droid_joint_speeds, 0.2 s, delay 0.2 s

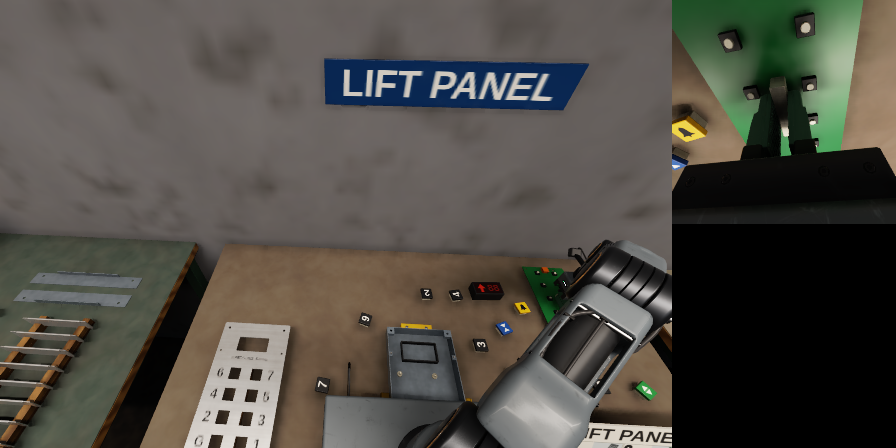R joints 48 64 63 0 53 -47, 454 -438 34, 0 0 -100, -2 -100 0, 11. Torso joints 579. Base. Camera 21 169 758, 70 3 -72, 4 -100 0

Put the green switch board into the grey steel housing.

[-0.22, -0.66, 1.13, 0.00, -0.47, 0.22, 1.00, 0.000, 0.000, 0.000, 0.00]
